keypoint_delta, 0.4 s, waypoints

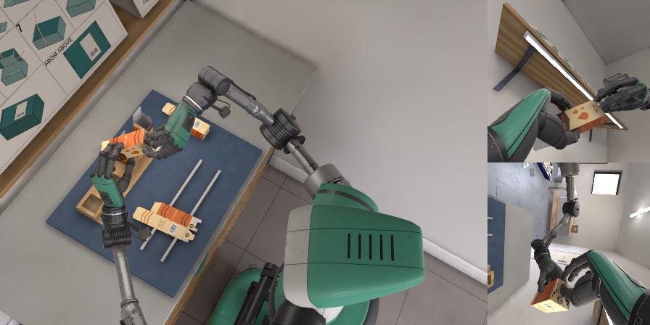R -55 1084 577, -82 56 -13, 9 -10 -99, 14, tips 15 32 124, 24 61 125, 6 62 126, -10 40 66, -21 39 60. L -119 1128 577, 28 -19 94, 57 82 -1, 38, tips 15 -20 125, 24 -73 125, 6 -72 125, -10 -43 56, -22 -42 51. Base. Camera 2336, 14 88 45, 99 -16 0

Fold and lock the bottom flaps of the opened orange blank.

R510493503500502499502500491t500500500i500501500m501500500r500500500l501500500 L500500500492487500509512499t501487498i500507499m500505499r500500500l500500500 B500500500
